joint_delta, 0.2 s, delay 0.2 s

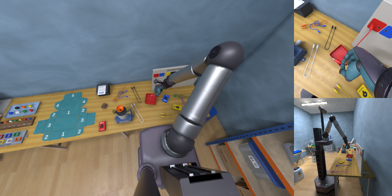R joints 35 47 30 112 3 17 -18, 462 22 173, -40 28 -87, 91 17 -37, 0, tips 18 40 107, 19 52 108, 6 45 62, -10 43 56, -22 42 51. Torso joints 791. Base. Camera 10 146 901, 51 -5 -86, -10 -99 0

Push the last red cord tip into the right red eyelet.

R386426359497627486757500t502516490i503485489m500500500r500500500l500500500 B500500500
